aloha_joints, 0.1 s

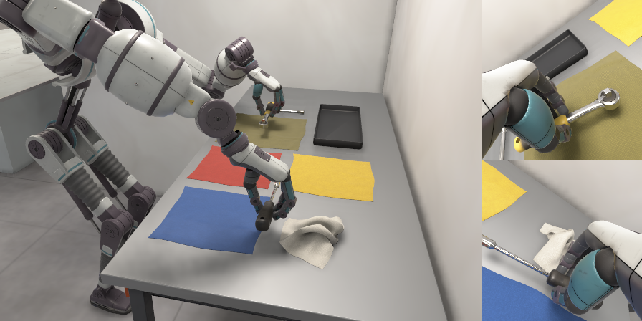R joints -19 128 18 93 96 -21 31, 810 -482 924, 0 1 -100, 100 5 0, 20, tips 22 40 152, 29 79 154, 6 82 155. L joints 67 40 -34 128 32 -101 50, 665 169 931, 1 -1 -100, -100 -3 -1, 16, tips 22 -41 152, 30 -78 154, 6 -78 154. Torso joints 406. Base. Camera 967 -1256 1435, -25 86 -44, 96 28 0
[1.172, 0.698, -0.597, 2.227, 0.565, -1.762, 0.868, 0.14, 0.022, -0.041, 0.152, 0.030, -0.078, 0.154, 0.006, -0.078, 0.154, -0.330, 2.232, 0.319, 1.615, 1.673, -0.363, 0.549, 0.17, 0.022, 0.040, 0.152, 0.029, 0.079, 0.154, 0.006, 0.082, 0.155, 0.406, 0.000, 0.000, 0.000]

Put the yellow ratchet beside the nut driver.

[1.148, 0.697, -0.606, 2.250, 0.549, -1.763, 0.885, 0.01, 0.026, -0.071, 0.141, 0.029, -0.055, 0.146, 0.006, -0.071, 0.151, -0.328, 2.231, 0.319, 1.616, 1.673, -0.363, 0.549, 0.05, 0.025, 0.071, 0.140, 0.029, 0.058, 0.147, 0.006, 0.069, 0.150, 0.406, 0.000, 0.000, 0.000]
